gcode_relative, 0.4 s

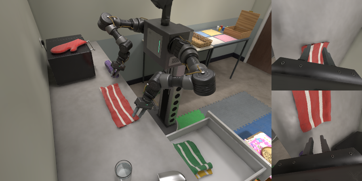R 453 -91 988, 51 0 -86, 86 1 51, 24. L 465 396 986, 51 -1 -86, 86 -4 51, 39. Camera 767 1015 1739, -33 -70 -63, -90 43 0

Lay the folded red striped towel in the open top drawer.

T1 G91 G1 X-8.0 Y-10.9 Z29.1 A-1.2 B6.0 C2.9 S23.9
T2 G91 G1 X6.1 Y-21.6 Z24.8 A3.6 B7.2 C-9.7 S100.0
